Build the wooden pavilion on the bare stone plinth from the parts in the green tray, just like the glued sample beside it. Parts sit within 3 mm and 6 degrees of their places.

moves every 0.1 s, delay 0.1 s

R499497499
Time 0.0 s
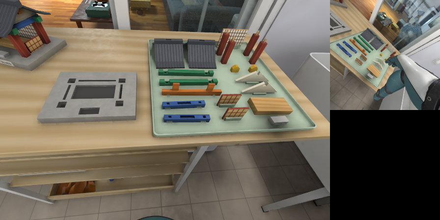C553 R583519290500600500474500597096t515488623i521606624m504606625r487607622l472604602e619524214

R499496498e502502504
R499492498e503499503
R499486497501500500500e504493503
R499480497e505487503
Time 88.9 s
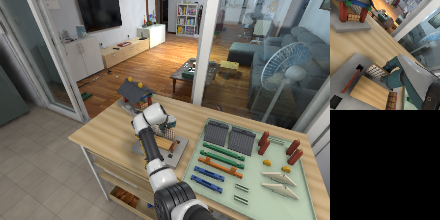C538 R497644387504600501543498590001t515538624i524554625m506553625r490543556l478542551e503616289

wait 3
Rt501513496i499494498m500493497
R499497499t500504499i500498499m500498499
Rt500499500i500501500m500501500
R499497499t500497500i500503500m500503500
R499492499t500495500i500506500m500507500
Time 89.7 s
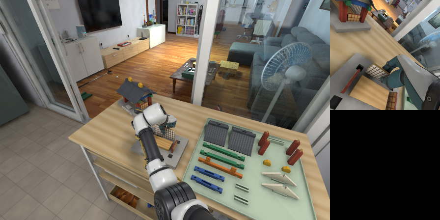C538 R497644387504600501543498590004t515536624i524555625m506555626r490543556l478542551e503616289

R500484499t500495500i500507500m500508500r500500503l500500503
R500472499t500497500i500505500m500505500r500498506l501498505
R503464498i500503500m500503500r500499504l501497506
R517466497r500498506l500499503
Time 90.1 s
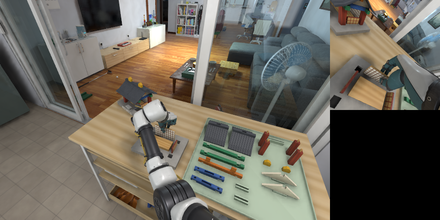C538 R497638388504600501543498590015t515531624i524561625m506562625r490543559l478542553e502614290

R534474496t500499500i500502500l500500502
R547485496m500501500r500498503l500500502
R554493495500500501500t500498500m500501500r500500502
R555497495m500501500r500500502
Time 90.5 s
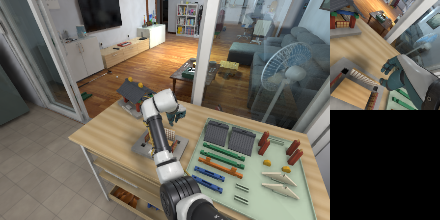C538 R510627387504600501543497590017t515531624i524563625m506563625r490540564l478540557e509615293

R555496495t500498500i500502500m500502500l500500501
R553495495
R554496494t500498500m500502500
R554496495500500500500l501499501
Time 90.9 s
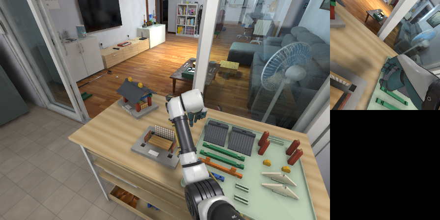C538 R536626385502600501543498590021t515529624i524565625m506565625r490540566l478540559e532621294

R555497495i500502500m500502500
R554497495499500501500t501499500m500501500
R554496495t501498500m500502500
R554495495m500501500
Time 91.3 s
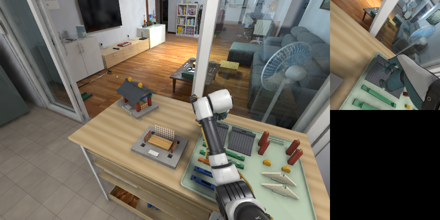C538 R557626383502600500543499590024t515528624i524567625m506567626r490540566l479539560e549621293

R555496495t500498500i500501500m500502500
R554496494m500501500
R554496494t500498500i500502500m500501500
R554496495
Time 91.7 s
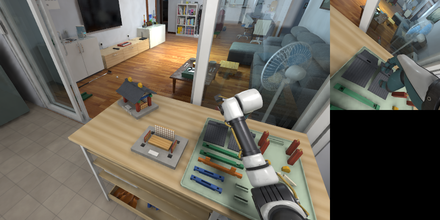C538 R583625381501600500542499591027t515525624i524568625m506569626r490540566l479539560e579613287

R554496495500500501500t500498500i500502500m500502499
R554496495
R552497495i500502500m500502500
R548501495t500499500
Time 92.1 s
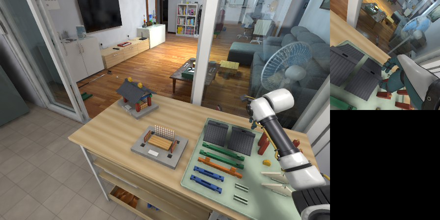C538 R606624380500600499542500591031t515524624i524570625m507570625r490540566l479539560e595601280

R540507496
R524511497
R509512498
R501508499
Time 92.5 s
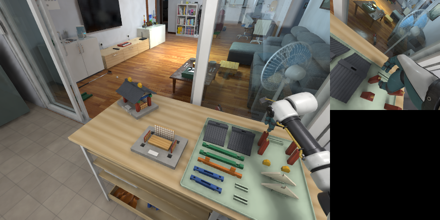C538 R620628379500600500542500591033t515523624i524571625m507571625r490540566l479539560e599597278

hold
hold
hold
hold
hold
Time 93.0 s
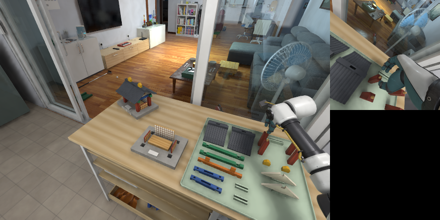C538 R621630379500600500543500591033t515523624i524571625m507571625r490540566l479539560e599598277

hold
R499502499t500503500m500498500r500500499
R499508498t501507499i499497500m500496499r500500497l500501498
R499514498500501500500t500502500i499500500m500499500r499500500l500501500
R499517498t500505499i500497500m500497499r500500499l500500499
R499515499t500499500i501500500m499500500r500500501l500500501
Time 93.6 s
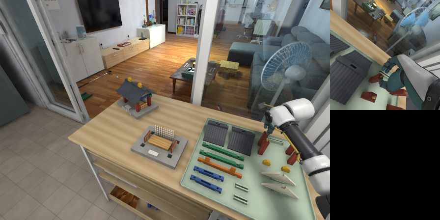C538 R621635378500600500543500590027t515527624i523570625m507569625r490540565l479540559e598601277

R499511499t500504500i500498500m500498500r500500499l500500499
R499505499t500501501i500496500m500496501r500500501l500500501
R499502498t500502501
R499499499t500503500i500496500m500495500
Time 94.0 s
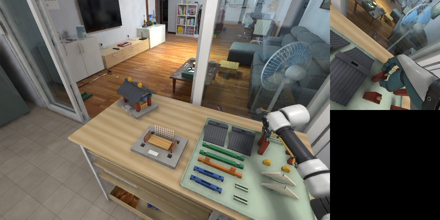C538 R621640378500600500543500590022t515529624i524567625m506566625r490540565l478539559e597602277

Rt500504500i500496500m500494500
Ri500496500
Rt499499500i500496500m500500499
Rt500504499i500500499m500498499
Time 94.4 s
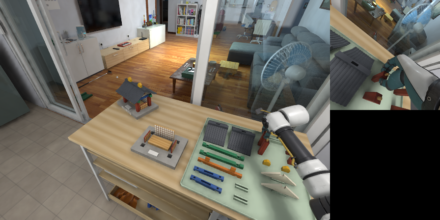C538 R621640378500600500543500590017t516530625i524563625m506562626r490540566l478539560e597603277

Rt500509497i499499499m500496498r500500498l501500498
R499497499t501514496i499498499m500494498r500500497
R499491498t501512496i499496499l501500497
R499483498t501511497i500495499r500500497l501500497
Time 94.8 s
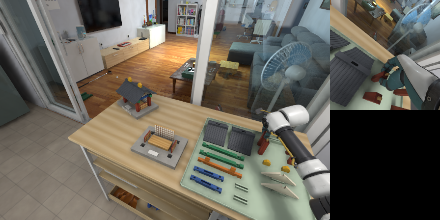C538 R621640378500600500543500590016t515532624i523564625m507562626r490540564l479539558e597603277

R499471499t501510497r500500497
R498460499l500500498
R497453500r500500497l500500498
R496452500
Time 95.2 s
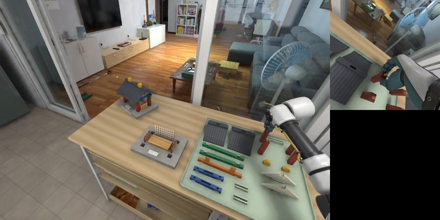C538 R621629378501600500543500590015t516532624i524563625m507562626r490540561l479539555e599598277

R495451502m499494497r500501497l500501498
R494452503
R491453505
R488452507r499501498l500501498
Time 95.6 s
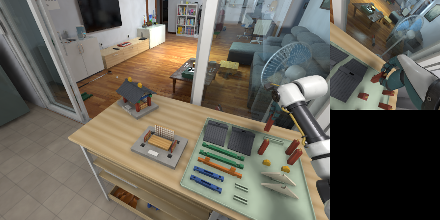C538 R619609380500600500543500590015t516532624i524563625m506562625r490541558l479540553e598593284

R484453509
R481454512
R476457516500500500500
R471461519m500494498r500502499l500501499
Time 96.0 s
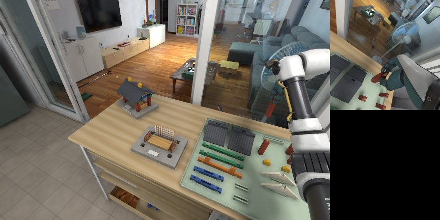C538 R613590384500600500543500590015t516532624i524563625m506562625r490542556l478541551e586588299

R465467522
R461474525
R458482528
R456490530
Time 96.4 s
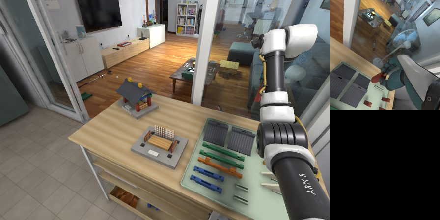C538 R597576395500600500543500590015t516532624i524563625m507562625r490543556l478542550e562574316

R454495529
R451497527
R450497523
R448497520
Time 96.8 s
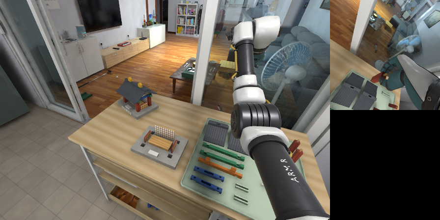C538 R578574408500600499543501590015t516532624i524563625m507562625r490543556l478542550e546565320

R447497516
R445498512
R445498507
R444497502
